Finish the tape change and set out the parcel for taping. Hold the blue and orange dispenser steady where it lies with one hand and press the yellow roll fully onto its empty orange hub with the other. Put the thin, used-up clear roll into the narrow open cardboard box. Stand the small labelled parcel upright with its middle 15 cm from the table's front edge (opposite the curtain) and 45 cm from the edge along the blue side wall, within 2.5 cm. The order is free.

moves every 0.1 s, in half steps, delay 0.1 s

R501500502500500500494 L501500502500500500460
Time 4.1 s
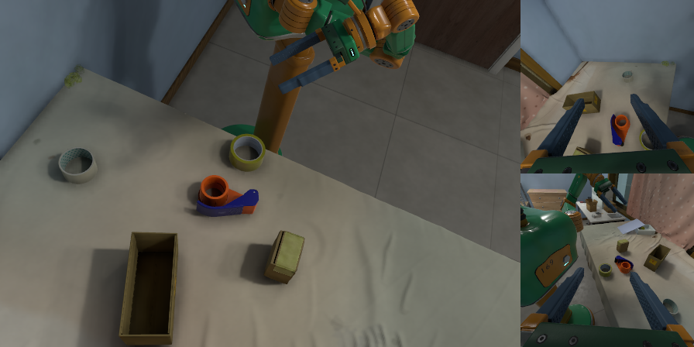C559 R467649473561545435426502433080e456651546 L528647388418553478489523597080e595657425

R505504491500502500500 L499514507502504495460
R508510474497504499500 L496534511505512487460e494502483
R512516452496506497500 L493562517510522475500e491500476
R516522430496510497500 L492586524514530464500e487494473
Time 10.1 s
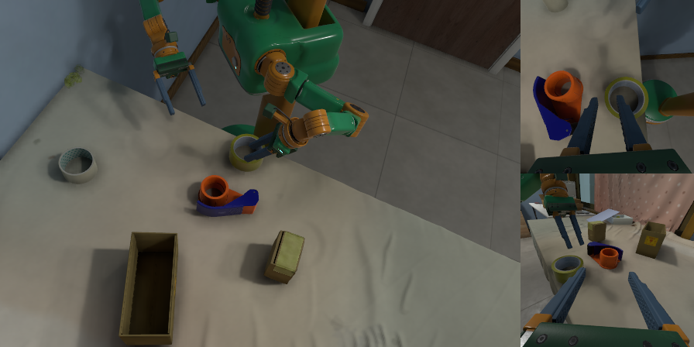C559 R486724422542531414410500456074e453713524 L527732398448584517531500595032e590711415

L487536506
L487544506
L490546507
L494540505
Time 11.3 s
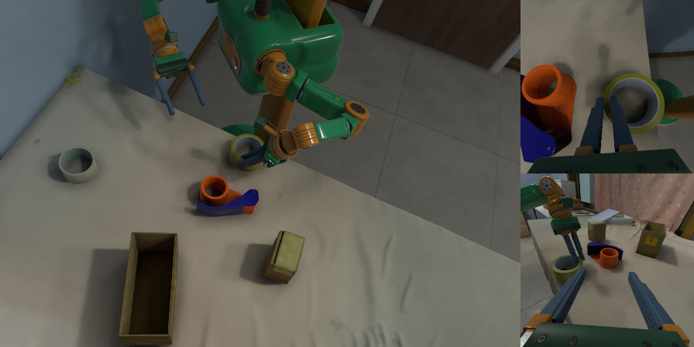C559 R486724422542531414410500456074e453713524 L523746399448584517531500595012e592714419

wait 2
L501476502
L500450500
L490432485500492500500
L480424463500482500500
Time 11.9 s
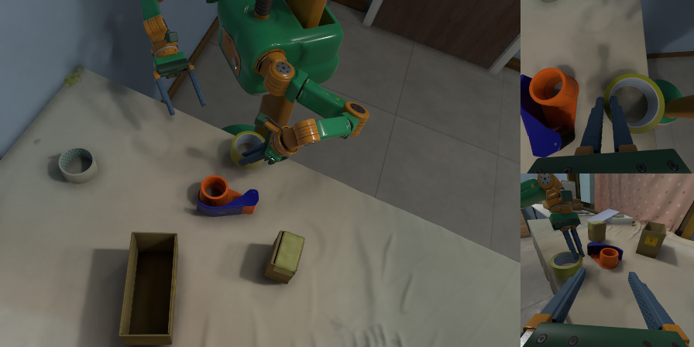C559 R486724422542531414410500456074e453713524 L523739398448584516530500595012e589711415

L469444444500472500500
L461474428499464503500
R501500502 L460490421497462504500e467496467
L460496421496462502500
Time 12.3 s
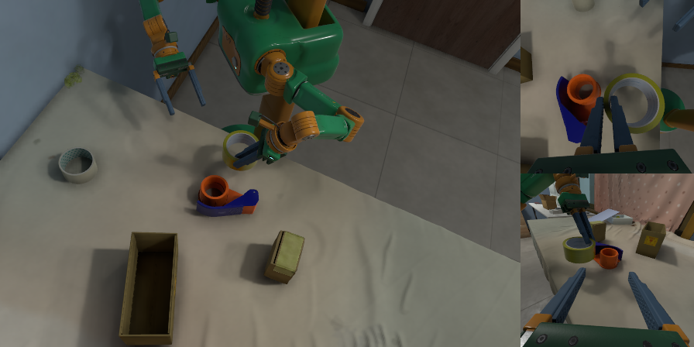C559 R486724422541531414410500456074e453713524 L516729385446584506509499600012e581707406

L465498426496462502500
L469496435496466502500
L476496449496474502500
L484496466498482501500
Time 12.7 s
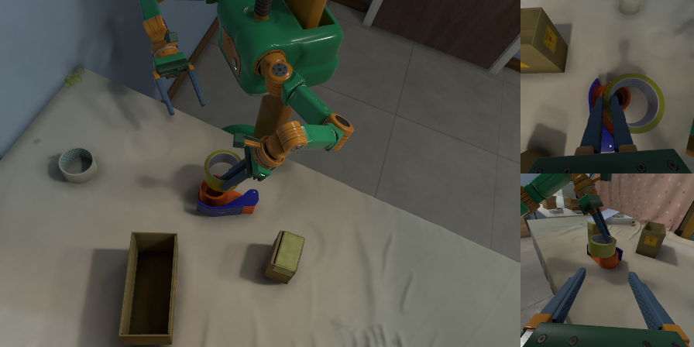C559 R486724422541531414410500456074e453713524 L509729370447584492485499599012e574707400

L492498484498490501500
L498498496
hold
hold
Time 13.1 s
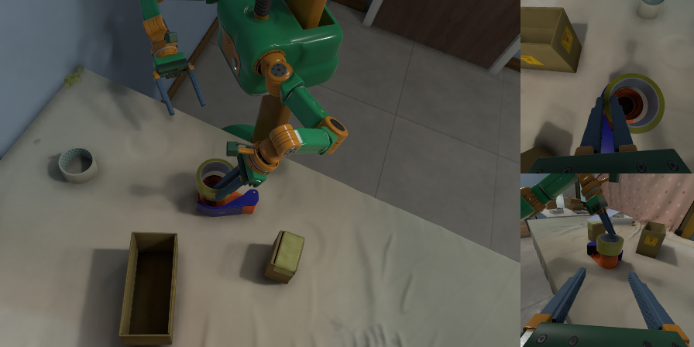C559 R486724422542531414410500456074e453713524 L507729366447584488478500598012e573707400

L501512502498500501500
L501524502
L501530502498500501500
L502530504
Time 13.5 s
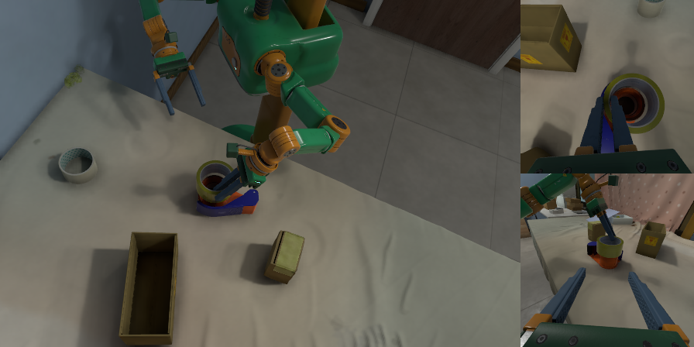C559 R486724422542531414410500456074e453713524 L507733366447584487478501598012e575706401

L502528504
L502524504
L502514504
hold
